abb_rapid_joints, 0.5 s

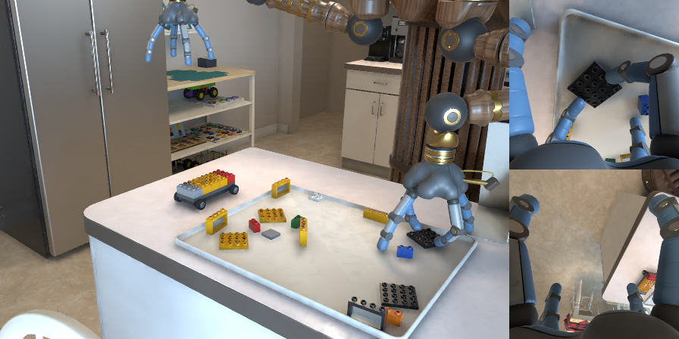R joints 50 106 -84 82 105 -98 -56, 751 -349 1233, 0 0 -100, 0 100 0, 195, tips 0 -110 179, 109 0 179, 0 109 179, -109 0 179. L joints 103 86 -103 124 79 -82 -67, 416 565 933, 0 0 -100, 0 100 0, 52, tips 0 36 167, 119 0 175, 0 -36 167, -119 0 175. Torso joints 347. Base. Camera 1128 1309 1439, -35 -87 -35, -93 37 1
T_ROB_R: MoveAbsJ [50.2,105.8,-83.9,82.2,104.9,-97.9,-56.1], vmax, fine, tool0;
T_ROB_R: g_MoveTo 195.4;
T_ROB_R: Set_thumb [0.0,-109.6,178.9];
T_ROB_R: Set_index [109.4,0.0,179.0];
T_ROB_R: Set_middle [0.0,109.4,179.0];
T_ROB_R: Set_ring [-109.4,0.0,179.0];
T_ROB_L: MoveAbsJ [102.8,86.1,-102.9,124.4,79.3,-81.6,-67.2], vmax, fine, tool0;
T_ROB_L: g_MoveTo 52.4;
T_ROB_L: Set_thumb [0.0,36.2,167.5];
T_ROB_L: Set_index [119.3,0.0,175.0];
T_ROB_L: Set_middle [-0.1,-35.8,166.7];
T_ROB_L: Set_ring [-118.8,0.0,175.3];
Set_torso [346.5];
Set_base [0.0,0.0,0.0];

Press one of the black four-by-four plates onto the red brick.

T_ROB_R: MoveAbsJ [50.2,105.6,-84.1,82.5,104.7,-97.7,-56.0], vmax, fine, tool0;
T_ROB_L: MoveAbsJ [102.8,86.7,-102.6,124.5,79.9,-81.5,-67.2], vmax, fine, tool0;
T_ROB_L: g_MoveTo 36.9;
T_ROB_L: Set_thumb [0.0,32.5,165.0];
T_ROB_L: Set_index [116.5,0.0,176.2];
T_ROB_L: Set_middle [-0.2,-30.5,164.3];
T_ROB_L: Set_ring [-115.8,0.0,176.3];
Set_torso [350.9];
Set_base [0.1,-0.1,0.0];
